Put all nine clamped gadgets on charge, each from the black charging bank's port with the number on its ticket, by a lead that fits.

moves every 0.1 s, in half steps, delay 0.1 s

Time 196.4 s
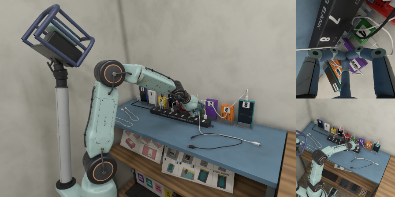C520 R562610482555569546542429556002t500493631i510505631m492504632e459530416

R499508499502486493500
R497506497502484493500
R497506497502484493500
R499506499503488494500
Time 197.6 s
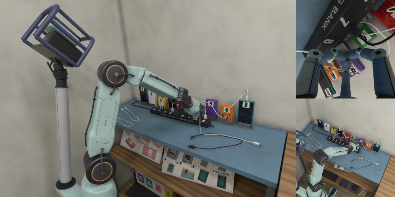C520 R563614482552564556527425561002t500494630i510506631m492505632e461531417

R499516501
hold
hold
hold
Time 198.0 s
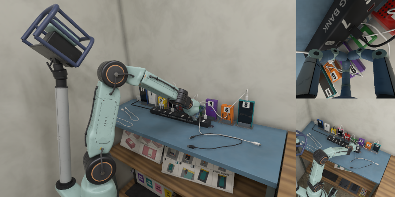C520 R563614482552564556526425561002t500495629i509508631m491506632e462531417

hold
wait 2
R501500501
R501492501
R499490499
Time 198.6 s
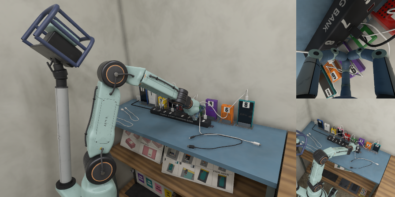C520 R563614482552564556527425561002t500494630i509506631m491505632e461531417

R494494497
Rm505498497
hold
R500506500
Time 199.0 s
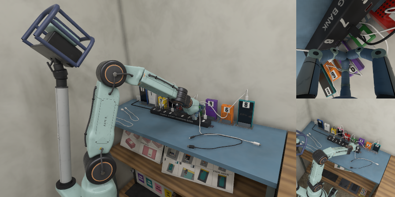C520 R562613482552565556527425561002t500494631i510505631m492504632e460531416

R499512499
R500514500
R500514500
R501514501
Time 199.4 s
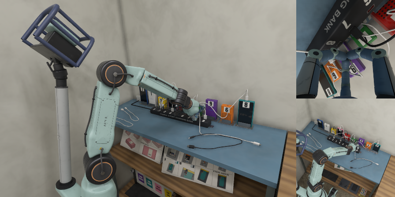C520 R562614481552564556527425561002t500495630i509506631m491505632e461531416

hold
hold
hold
R501514504497498503500t500502499i494495497m509494495
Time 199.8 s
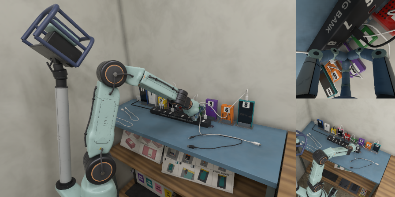C520 R562614481552564556527425561002t500495630i509506631m491506632e461531416

R501520504496498504500t500506497i489493493m513492491
R503524506494500506500t500507495i488492491m515491489
R503526506494500506500t500506496
R503530506496500504500
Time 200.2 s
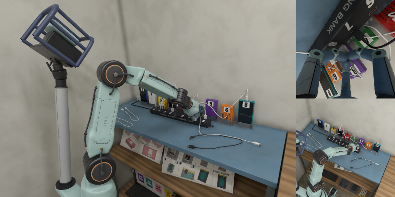C520 R561615481551567555528427563002t500497629i509507630m491507632e461531417

R503534506
R503538506
R506540506
hold
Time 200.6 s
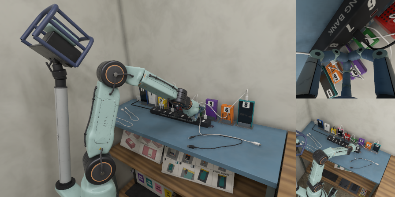C520 R561616481551567554527427563002t500498628i510509629m491509630e462531417

Ri488490493
R504518507
R500506506
R498500507
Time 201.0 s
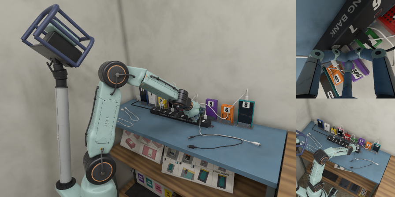C520 R562617481550568554529428563001t500497629i509504629m493510632e462531417

R498500507
Rm513487488
Rt500506496i488495492
R500500500
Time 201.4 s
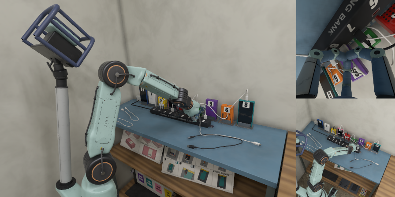C520 R562616481550568554529428564000t500496629i509503630m493508633e462531417

Rm514488488
hold
R500502503
Rt500507496i487495492m514488487
hold
R499504504
R498504507i487495491m514488486
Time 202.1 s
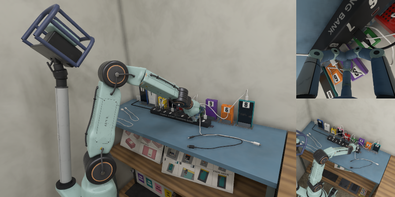C520 R562616481550568554529428564000t500496630i509502630m494507634e462531417

R498502507t500508495
R498500507
hold
hold
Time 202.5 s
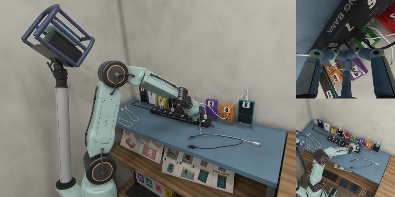C520 R562616481550568554529429564000t500496630i508502631m494507634e462531417

R497494503
R494486497t500505496i489496493m511490488
R485474484504502510500t500498499i496501497m503495494
R471466470509504524500t500491502i503505501m495500498
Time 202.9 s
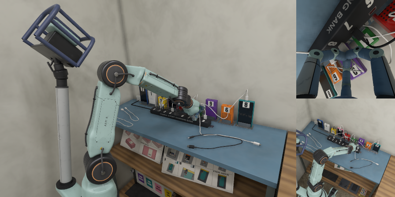C520 R560613480548569554531429563000t500494630i508503631m495505632e460530416

R467464460511506540500t500490502i505505502m492503501
R470470454508510554500m493503501
R475480451500512561500
R482488453493514559500
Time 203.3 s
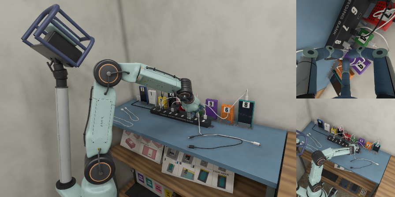C520 R553607471526579556559442556014t500485632i513507632m487508632e458530414

R491496456486516558500
R496504459481516558500
R502510462475516555500
R505512462469518552500
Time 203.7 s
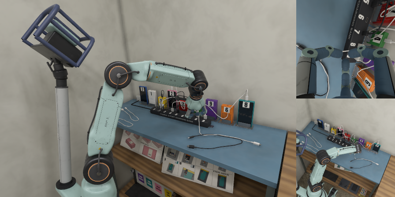C520 R551607463500589545580473553015t500485632i513507633m487508632e467532415

R506516463465520548500
R508518468462520545500
R506520469460520542500
R506522469457520539500
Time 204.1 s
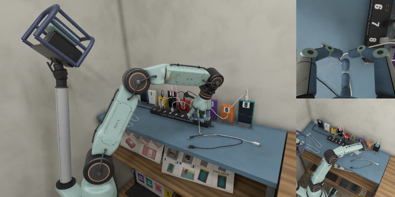C520 R552611453470593520590521538015t500485632i513507633m487508632e487544419

R503524472460518533500
R503530475460518530500
R503532477463516525500
R505528482470512521500
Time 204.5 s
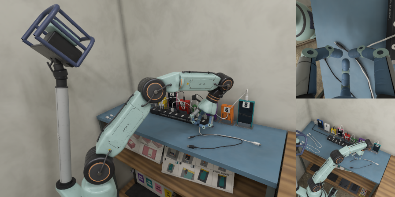C520 R552616448452588501586547518015t500485632i513507633m487508632e498553422

R500518489481508512500
hold
hold
R500500500
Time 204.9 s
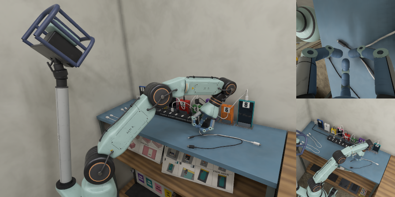C520 R552619445446584494583554509015t500485632i513507633m487508632e503560424

R500502500
R493508498500498500500
R485516495500496500500
R479524495500496500500
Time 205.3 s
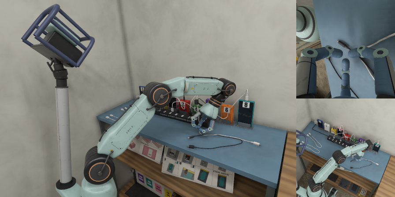C520 R550621445446584493583554510015t500485632i513507633m487508632e502559424

R477528494500496500500
R477528494500496500500
R482526495
R489520497
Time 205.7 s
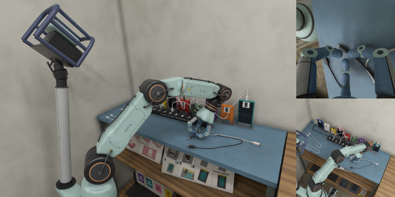C520 R546626444446584492583555512015t500485632i513507633m487508632e499556424

R496514499
R500512500
R501508501
R500506500
